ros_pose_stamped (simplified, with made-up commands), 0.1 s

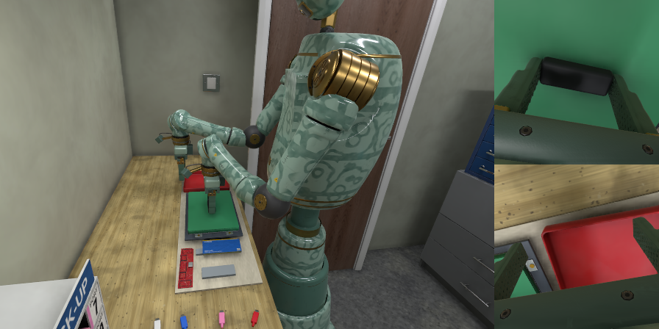R 485 -172 83, -1 0 -100, 22 -98 0, 110. L 336 11 52, 0 0 -100, 23 -97 0, 69. Base. Camera 215 784 549, 1 -92 -40, -100 -3 6
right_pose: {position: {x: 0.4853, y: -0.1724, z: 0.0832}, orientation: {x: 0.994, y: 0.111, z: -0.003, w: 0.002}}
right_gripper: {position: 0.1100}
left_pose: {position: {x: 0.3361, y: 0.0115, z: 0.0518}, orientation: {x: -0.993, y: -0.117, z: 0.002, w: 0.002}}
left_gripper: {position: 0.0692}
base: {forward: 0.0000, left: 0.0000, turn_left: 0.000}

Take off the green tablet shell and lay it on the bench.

right_pose: {position: {x: 0.4807, y: -0.1714, z: 0.0827}, orientation: {x: 0.991, y: 0.137, z: 0.001, w: 0.002}}
right_gripper: {position: 0.0700}
left_pose: {position: {x: 0.3366, y: 0.0115, z: 0.0684}, orientation: {x: -0.993, y: -0.117, z: 0.001, w: 0.001}}
left_gripper: {position: 0.0610}
base: {forward: 0.0002, left: -0.0001, turn_left: 0.000}
